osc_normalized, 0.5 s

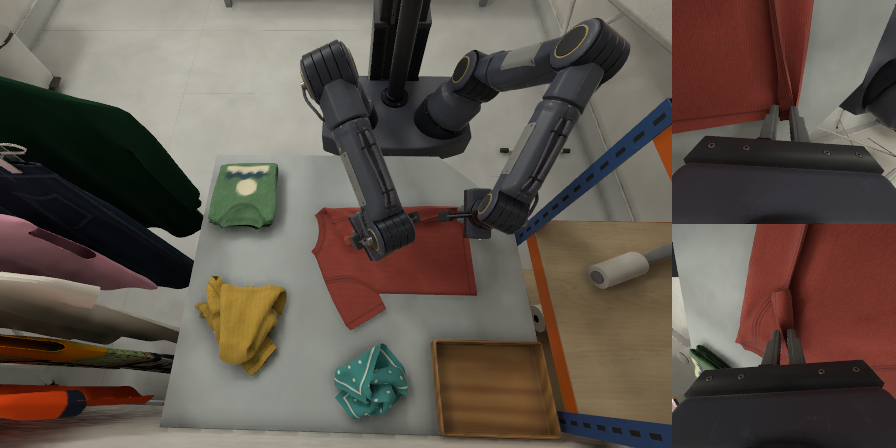R 493 -117 32, -35 -23 -91, 77 48 -42, 10. L 427 147 28, -43 0 -90, -90 -1 43, 16. Base. Camera 830 -150 817, -42 -3 -91, -3 100 -2

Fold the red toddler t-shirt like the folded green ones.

[0.051, 0.032, 0.003, 0.104, -0.158, -0.003, 0.55, 0.049, 0.001, 0.000, 0.000, -0.193, 0.001, 0.55, 0.000, 0.000, 0.000]
